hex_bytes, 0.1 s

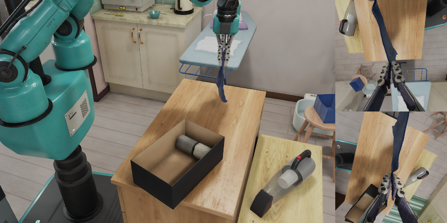R 183 482 998, 0 100 0, 98 0 -21, 2. L 219 482 1162, 0 100 1, -98 0 22, 3. Camera 715, -2 57 82, 100 4 0

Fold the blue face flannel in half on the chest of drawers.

800800800800800800FFF800800800800800800FFF
